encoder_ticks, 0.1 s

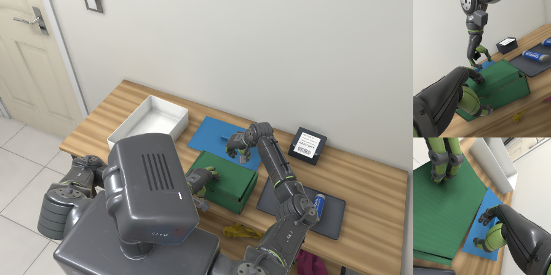R joints 66 15 -63 62 68 -67 -47, 610 -42 95, 22 -21 -95, 17 97 -17, 40, tips 15 19 124, 24 74 126, 6 74 126, -10 40 66, -22 39 59. L joints 48 31 -85 125 -7 -81 89, 432 7 100, 35 -22 -91, -93 7 -37, 63, tips 15 -9 124, 24 -85 125, 7 -89 126, -10 -40 66, -21 -39 59. Torso joints 448. Base. Camera -195 -221 1114, 62 24 -75, 39 -92 2
2794,2213,1334,2755,2825,1289,1511,40,15,19,124,24,74,126,6,74,126,-10,40,66,-22,39,59,2596,2399,1086,3470,1971,1132,3064,63,15,-9,124,24,-85,125,7,-89,126,-10,-40,66,-21,-39,59,448,0,0,2048

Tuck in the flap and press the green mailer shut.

2804,2272,1366,2835,2815,1294,1594,40,15,19,125,24,75,126,6,75,126,-10,40,66,-22,39,60,2578,2401,1065,3451,1940,1151,3083,61,15,-9,124,24,-85,125,6,-83,125,-10,-40,66,-21,-39,59,448,0,0,2048
